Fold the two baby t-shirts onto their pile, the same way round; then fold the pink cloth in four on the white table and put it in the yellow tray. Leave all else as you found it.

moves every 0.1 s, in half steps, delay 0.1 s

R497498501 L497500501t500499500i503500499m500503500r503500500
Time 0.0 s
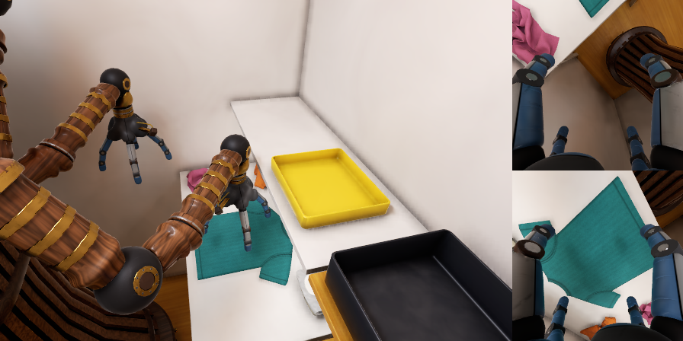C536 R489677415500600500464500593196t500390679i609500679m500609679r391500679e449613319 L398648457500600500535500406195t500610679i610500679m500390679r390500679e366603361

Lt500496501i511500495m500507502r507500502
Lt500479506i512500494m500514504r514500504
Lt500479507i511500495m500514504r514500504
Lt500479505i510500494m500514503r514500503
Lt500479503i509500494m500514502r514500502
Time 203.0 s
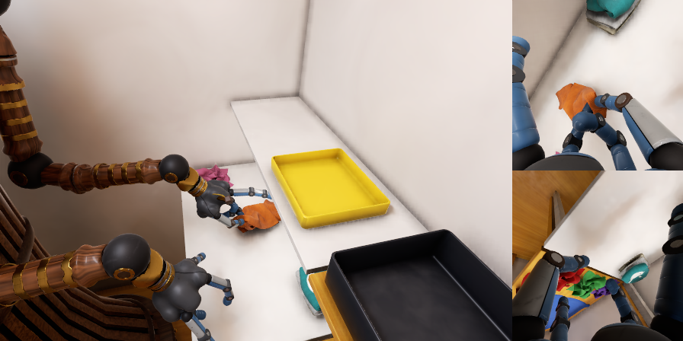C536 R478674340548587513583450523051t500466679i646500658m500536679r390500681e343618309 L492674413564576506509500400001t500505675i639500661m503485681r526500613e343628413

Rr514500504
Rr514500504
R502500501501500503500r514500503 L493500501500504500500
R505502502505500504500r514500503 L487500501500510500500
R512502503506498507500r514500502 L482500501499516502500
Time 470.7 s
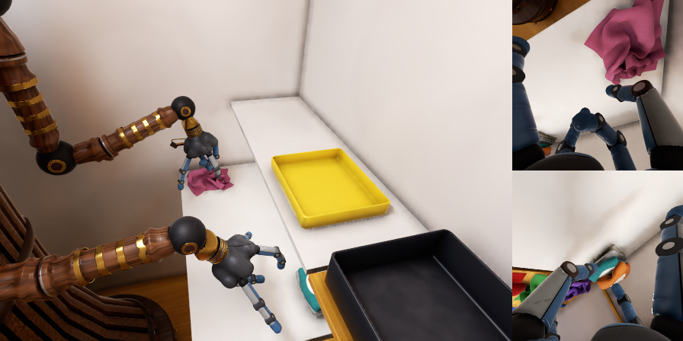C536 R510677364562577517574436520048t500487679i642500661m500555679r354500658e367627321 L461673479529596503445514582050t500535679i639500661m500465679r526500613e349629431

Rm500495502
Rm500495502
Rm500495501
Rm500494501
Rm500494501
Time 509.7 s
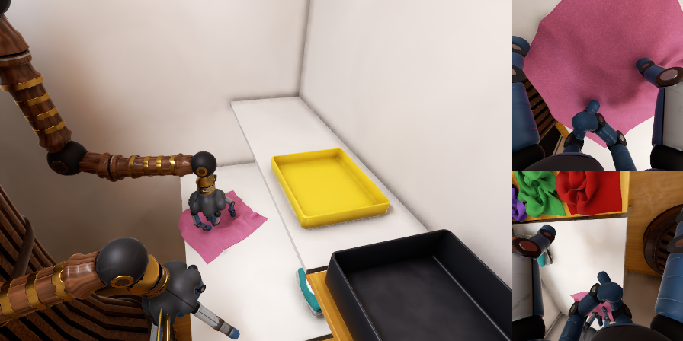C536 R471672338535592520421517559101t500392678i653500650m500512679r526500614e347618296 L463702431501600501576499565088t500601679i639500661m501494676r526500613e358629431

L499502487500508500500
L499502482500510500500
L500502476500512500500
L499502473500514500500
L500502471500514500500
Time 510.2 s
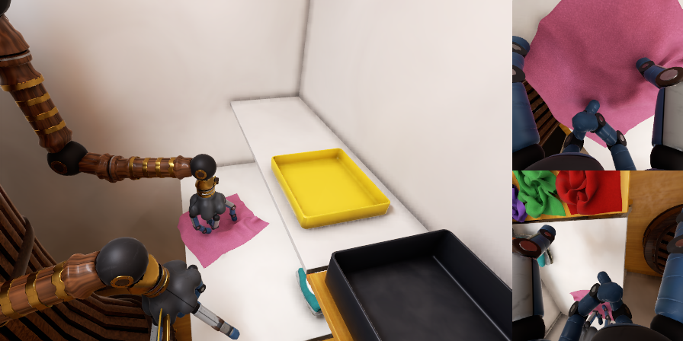C536 R471672338535592520421517559101t500392678i653500650m500512679r526500614e347618296 L464702426501600501582498557088t500601679i639500661m501494676r526500613e359628431

L500502471500514500500
L500502471500516500500
L500502471498516499500
L500502471498514499500
L500502471500516500500
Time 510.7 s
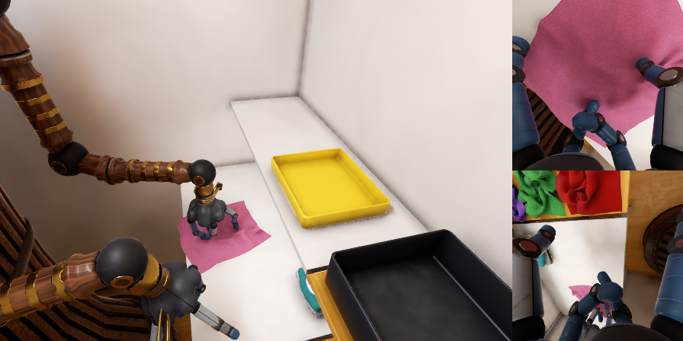C536 R471672338535592520421517559101t500392678i653500650m500512679r526500614e347618296 L464702418501600501589498545088t500601679i639500661m501494676r526500613e360628430

L500502471500516500500
L498502471500514500500
L498502471500514500500
L497502472498516499500
L498502475497514501500
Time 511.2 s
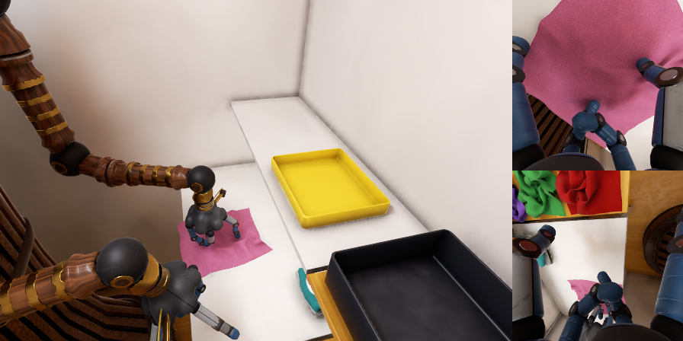C536 R471672338535592520421517559101t500392678i653500650m500512679r526500614e347618296 L465702412501600501594498534088t500601679i639500661m502494676r526500613e361628430

L498502479499510502500
L498502484500508500500
L497502488
L496502494498504499500
hold
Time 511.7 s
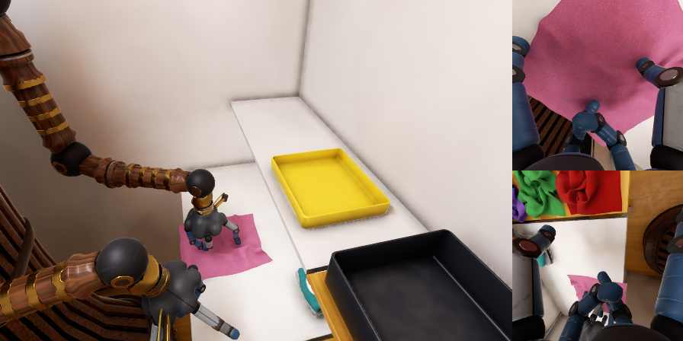C536 R471672338535592520421517559101t500392678i653500650m500512679r526500614e347618296 L465702407501600500597499526089t500601679i639500661m502493676r526500613e362628429

L498502499500500500500
hold
hold
L495504502
L491504505
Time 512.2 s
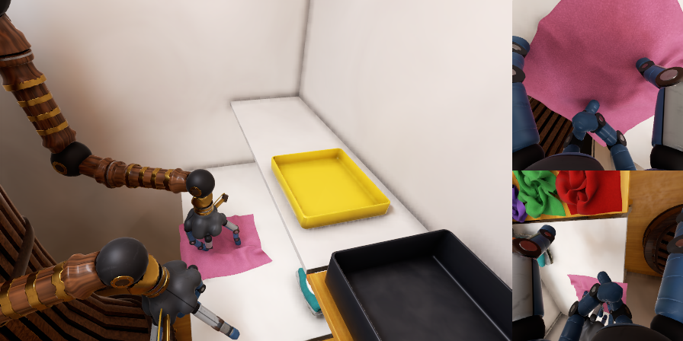C536 R471672338535592520421517559101t500392678i653500650m500512679r526500614e347618296 L465702407501600500597499526088t500601679i639500661m501493676r526500613e362628429

L489504510
L485504513
L482504516501500498500
L479504517
L481504518
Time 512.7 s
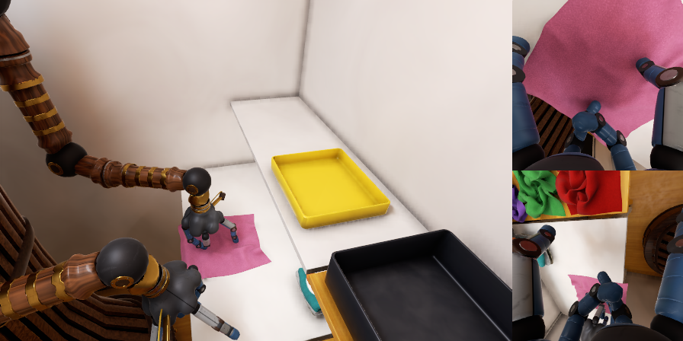C536 R471672338535592520421517559101t500392678i653500650m500512679r526500614e347618296 L462702410502600500597498526087t500601679i639500661m499494675r526500613e359628429

L484504515
L486506511501500498500
L490506508
hold
hold
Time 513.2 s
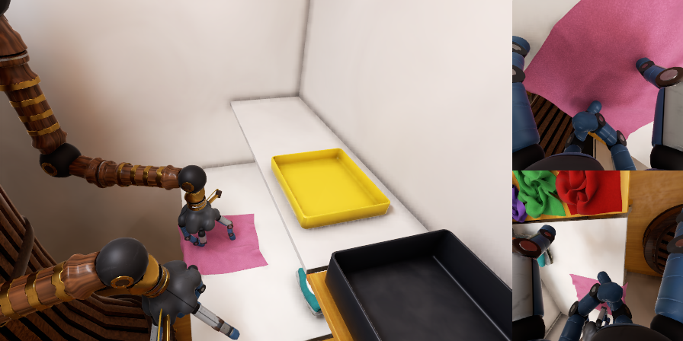C536 R471672338535592520421517559101t500392678i653500650m500512679r526500614e347618296 L459702413503600501597497526086t500601679i639500661m498495674r526500613e354629429

L495504502
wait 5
R494500504499496497500 L497498503
R490504508497494497500 L495490502
R485508513496490494500 L495482502
R481510518495486491500 L492476503
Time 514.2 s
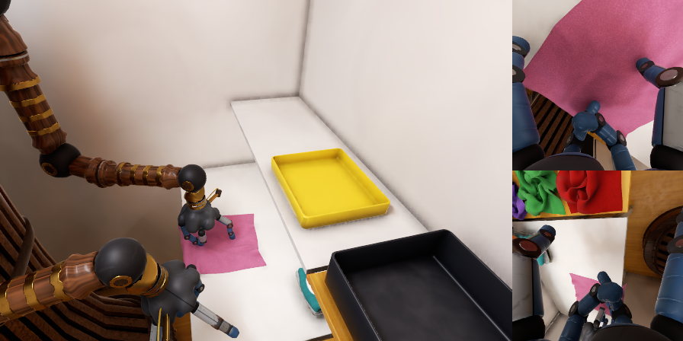C536 R470672339536591520419519556101t500392678i653500650m500512679r526500614e345617294 L459701413503600501596497526092t500601679i639500661m500490678r526500613e354629428

R474512523492484490500e476484485 L491472505
R470516528490482489500e474482484 L488472508501500498500
R466520533491480487500e475482478 L479476512502500495500
R462522536491480487500e475480473 L468480516502500490500
R461522537491480487500e478480477 L458484521505500485500
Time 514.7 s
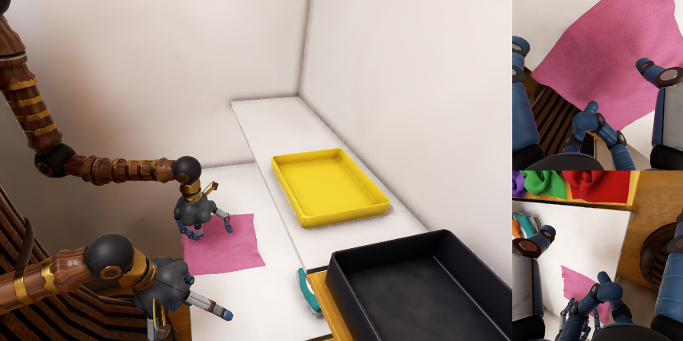C536 R463677346541589519414532539101t500392678i653500650m500512679r526500614e339612288 L455694415506600502596493526093t500601679i639500661m500488679r526500613e346629427

R460522539491480487500e480482480 L451484522505500480500e407492473
R458526540491482487500e481484483 L445486526505500478500
R460524539491482487500e483486488 L444488527508500477500
R460526539492482488500e485488489 L445492526509500475500
R462528540492480488500e487490490 L447496525507500475500e390470492
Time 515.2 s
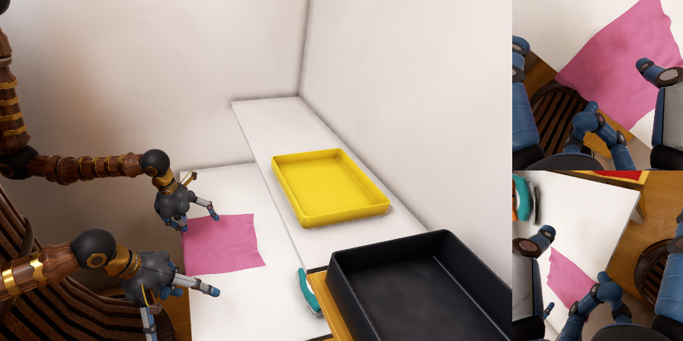C536 R454683355548586519413544522101t500392678i653500650m500512679r526500614e335609285 L444690421523597506594476525093t500601679i639500661m500488679r526500613e324626422

R463530538491480487500 L449502525507498475500e398466513
R464530536489482486500 L451508522506498476500e406464528
R465532535489484486500 L452518520508500477500e413464542
R466534533489484486500 L452528520508500477500e421462554
R467536534486484487500 L456538520506500476500e432462559
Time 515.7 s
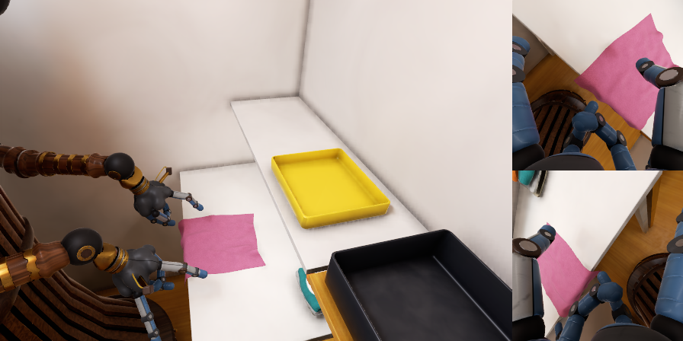C536 R445691366555581519417556502101t500392678i653500650m500512679r526500614e332607284 L431691427544589512586455523093t500601679i639500661m500488679r526500613e297617426

R470540533486484487500 L461546520506500476500e443466540
R480548530489486486500 L472554518505500478500
R489554526491490487500e515516516 L485556513505500480500
R499550517493494490500 L497550507504500486500
R508542512496496494500 L505544504502500490500
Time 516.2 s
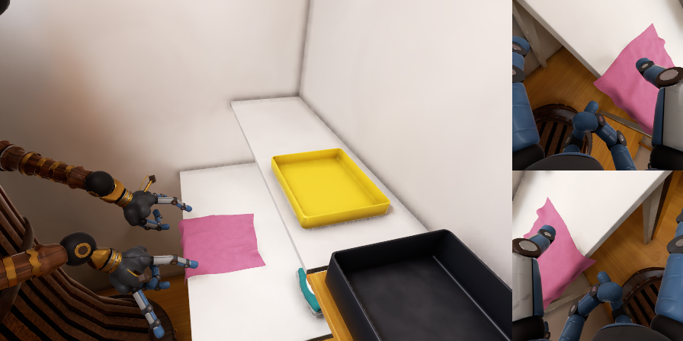C536 R438705375563575518426566483101t500392678i653500650m500512679r526500614e333610290 L423705433562577516574436520093t500601679i639500661m500488679r526500613e285610432

R508532506498496499500 L509534504
R506520505498498499500 L507522503502500496500
R504510502 L506510501
L501504498
hold
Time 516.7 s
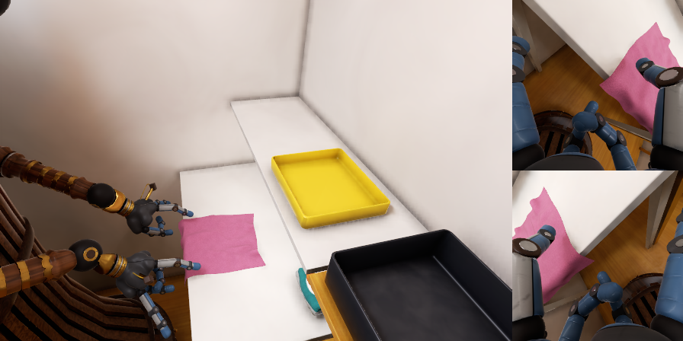C536 R440711376565574517428567480101t500392678i653500650m500512679r526500614e335612292 L425711434565574517572433519093t500601679i639500661m500488679r526500613e287612430

hold
R500500500 L500500500
hold
R502502501 L502500501
hold
L502500501
hold
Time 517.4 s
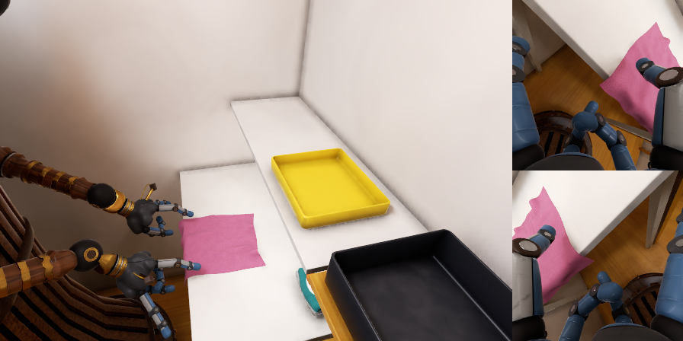C536 R440711376565574517428567480101t500392678i653500650m500512679r526500614e336612293 L425711434565574517572433519091t500599679i639500661m500488679r526500613e287612430

hold
hold
Lt500497500
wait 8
R502504501
R503510503 L504500502
R504512506 L505498502
R505514509 L509498504
R512514512 L515498507
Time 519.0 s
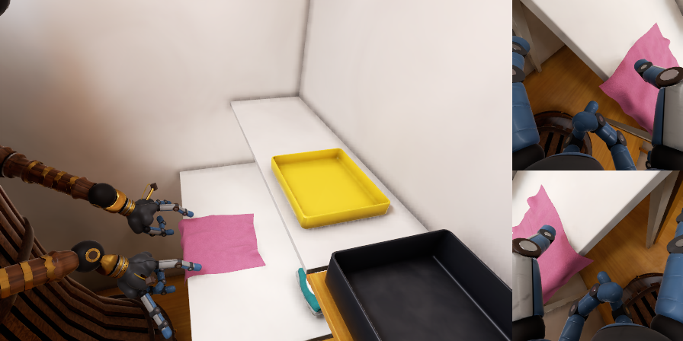C536 R440713377565574517428567480101t500392678i653500650m500512679r526500614e337613294 L425711434565574517572433519090t500598679i639500661m500488679r526500613e288612431

R518514515 L518498508
R522510514 L522496510
R525504513 L524496511
R525498509 L525494509
R525492507 L524492506e515508500
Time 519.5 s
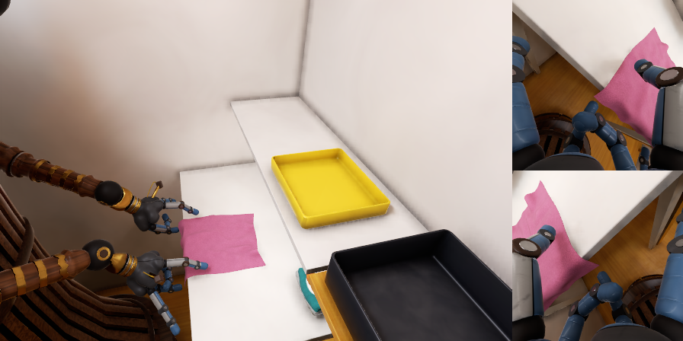C536 R446716381565574517428567480101t500392678i653500650m500512679r526500614e343616297 L431710437565574517572433519090t500598679i639500661m500488679r526500613e292615434

R514482504 L516488503
R500474500 L506484501
R495472498 L500482500
R493472497e485490493 L497484501
R493472497e483490494 L498486499
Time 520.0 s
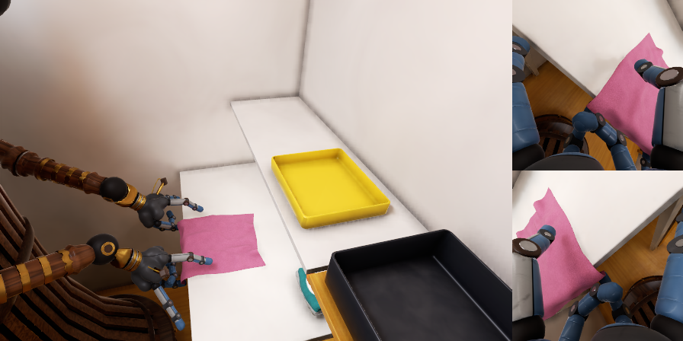C536 R448710382564575517428567480101t500392678i653500650m500512679r526500614e342615296 L434707438565574517572433519090t500598679i639500661m500488679r526500613e292615434

R495472498 L501484498
R496476498 L503484499
R496480498 L500488500
R498484499 L500492500
R500490500 L500492500
